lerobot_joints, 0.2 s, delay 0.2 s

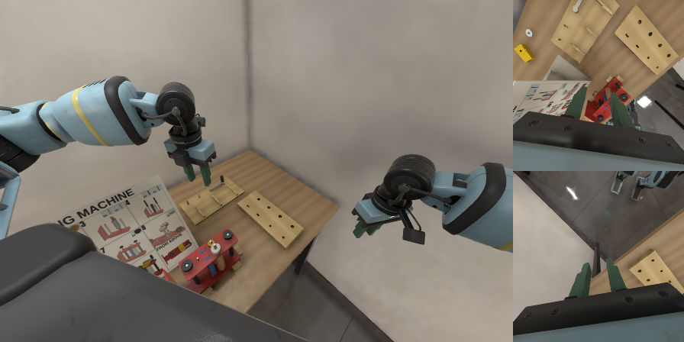R joints 101 40 -91 105 -94 86 -146, 464 -179 181, 1 1 -100, -51 86 1, 28. L joints 118 60 -94 115 -81 94 53, 418 289 284, -1 0 -100, -4 -100 0, 42. Torso joints 486. Base. Camera 135 26 617, 72 24 -65, 31 -95 0
{"right_j1.pos": 100.9, "right_j2.pos": 40.3, "right_j3.pos": -91.1, "right_j4.pos": 104.5, "right_j5.pos": -94.1, "right_j6.pos": 86.5, "right_j7.pos": -146.2, "right_grip.pos": 26, "left_j1.pos": 118.0, "left_j2.pos": 59.5, "left_j3.pos": -94.2, "left_j4.pos": 114.6, "left_j5.pos": -80.8, "left_j6.pos": 93.7, "left_j7.pos": 52.7, "left_grip.pos": 38, "t1.pos": 485.7, "forward.pos": 0.0, "left.pos": 0.0, "turn_left.pos": 0.0}

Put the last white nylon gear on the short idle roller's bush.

{"right_j1.pos": 100.8, "right_j2.pos": 40.3, "right_j3.pos": -91.1, "right_j4.pos": 104.5, "right_j5.pos": -94.1, "right_j6.pos": 86.5, "right_j7.pos": -146.2, "right_grip.pos": 26, "left_j1.pos": 120.4, "left_j2.pos": 65.7, "left_j3.pos": -97.3, "left_j4.pos": 106.5, "left_j5.pos": -81.8, "left_j6.pos": 95.0, "left_j7.pos": 78.3, "left_grip.pos": 38, "t1.pos": 485.9, "forward.pos": 0.1, "left.pos": 0.0, "turn_left.pos": 0.0}
